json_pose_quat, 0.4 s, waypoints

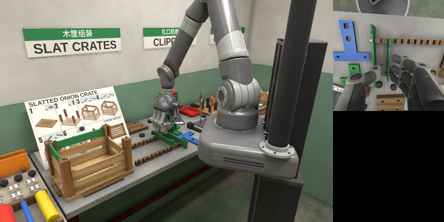R 392 -209 91, 4 6 -100, 53 85 7, 12, tips 0 -19 175, 30 16 178, 0 16 178, -30 16 178. Base. Camera 54 801 570, 29 -89 -34, -95 -31 0
{"arm": {"position": [0.392, -0.209, 0.091], "rotation": [0.011, 0.275, 0.961, 0.036], "gripper": 0.012, "thumb": [0.000, -0.019, 0.175], "index": [0.030, 0.016, 0.178], "middle": [0.000, 0.016, 0.178], "ring": [-0.030, 0.016, 0.178]}, "base": [0.000, 0.000, 0.000]}

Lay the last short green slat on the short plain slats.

{"arm": {"position": [0.390, -0.212, 0.044], "rotation": [0.010, 0.263, 0.964, 0.031], "index": [0.030, 0.016, 0.177]}}
